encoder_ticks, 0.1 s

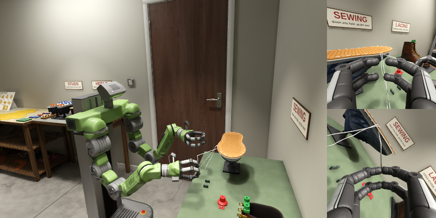R joints 15 -4 58 81 65 -65 20, 689 -202 931, 92 38 0, 21 -51 83, 0, tips 18 -6 131, 18 6 131, -18 5 131, -18 -6 131. L joints -15 7 52 90 34 -70 102, 661 -18 992, 89 -46 0, -46 -89 0, 11, tips 19 14 130, 18 -12 129, -18 -13 129, -18 13 129. Torso joints 389. Base. Camera 890 -1037 1444, -40 89 -24, 92 40 -5
2218,2007,2712,2964,2790,1303,2277,0,18,-6,131,18,6,131,-18,5,131,-18,-6,131,1873,2123,2637,3078,2430,1252,3210,11,19,14,130,18,-12,129,-18,-13,129,-18,13,129,389,0,0,2048

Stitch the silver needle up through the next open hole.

2307,2063,2673,2984,2922,1195,2002,0,18,-2,128,18,-1,127,-18,-1,127,-18,1,127,1783,2091,2620,3100,2212,1293,3303,10,19,14,131,18,-12,130,-18,-14,130,-18,14,130,389,0,0,2048
